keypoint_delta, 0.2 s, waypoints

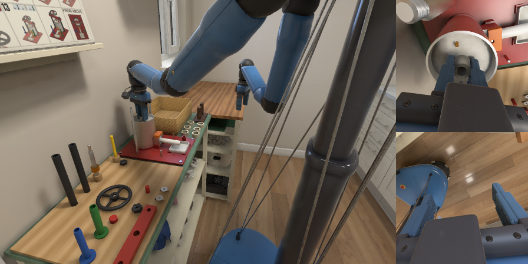R 261 415 1128, 0 100 0, 53 0 85, 94. L -264 392 898, 0 100 0, 81 0 -58, 25. Base. Camera 557, 0 47 88, 100 -1 0

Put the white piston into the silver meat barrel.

R500500500 L499500500511501493490501508 B500500500
